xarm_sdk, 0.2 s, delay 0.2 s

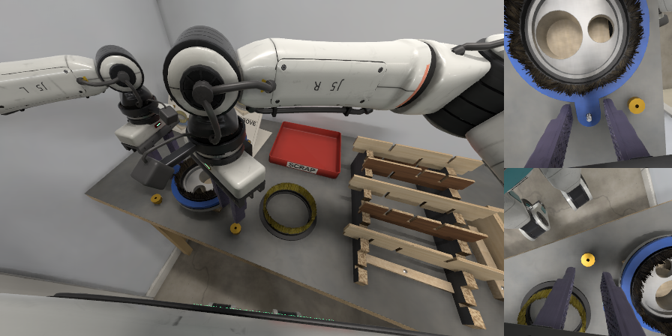R 308 63 127, 0 0 -100, 68 74 -1, 36. L 445 262 79, 0 0 -100, -96 26 0, 44. Base. Head 5 49. Camera 148 7 445, 65 6 -76, 9 -100 0
right.set_servo_cartesian([308.5, 63.0, 127.2, -179.7, 0.0, 137.3])
right.set_gripper_position(240)
left.set_servo_cartesian([445.2, 261.8, 78.9, 179.9, -0.1, -105.3])
left.set_gripper_position(293)
base.move(0.0, 0.0, 0.0)
head.move(5.1, 49.1)

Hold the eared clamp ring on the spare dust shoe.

left.set_servo_cartesian([445.2, 261.8, 80.9, 179.9, -0.1, -105.3])
left.set_gripper_position(0)
head.move(5.0, 49.1)
